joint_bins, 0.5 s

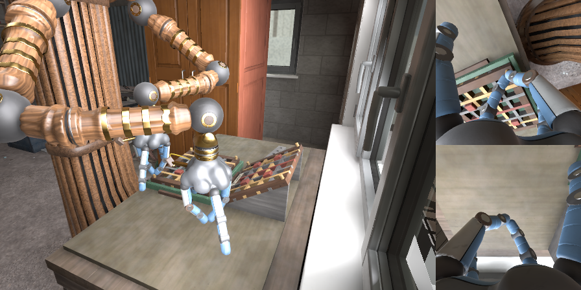R joints 67 54 -95 98 53 -91 -7, 627 -364 88, 0 0 -100, 77 64 0, 0, tips 0 -9 178, 131 0 169, 0 8 178, -131 0 169. L joints 5 55 -105 110 52 -89 124, 336 -168 81, -1 -1 -100, -97 -25 1, 0, tips 0 5 177, 121 0 174, 0 -8 178, -120 0 175. Torso joints 459. Base. Camera 845 -893 531, -31 87 -38, 94 33 -1

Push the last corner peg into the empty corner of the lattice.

128 128 128 130 128 127 129 94 128 97 129 139 128 120 128 161 129 116 128 119 132 143 143 155 147 108 138 89 128 177 141 148 128 114 128 73 148 107 128 114 127 128 128 128
